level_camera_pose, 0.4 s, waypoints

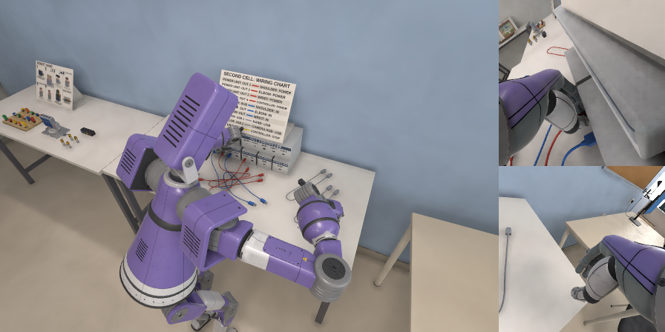R 276 920 657, 2 100 10, 100 -3 9, 25, tips 15 26 125, 24 67 125, 7 67 125, -10 40 66. L -185 1071 1233, 5 99 9, 89 0 -45, 7, tips 12 -36 124, 24 -59 126, 9 -58 125, -10 -43 56. Base. Camera 1113, -2 69 72, 100 3 0
R569730414502600510600497509025t500500500i500500500m500500500r500500500 L454768558505599509589500455007t500500500i500500500m500500500r500500500 B500500500

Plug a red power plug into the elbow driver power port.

R569730415502600509600497509026m500499500 L455767559506599509589499454000t507469485i496517493m496515493
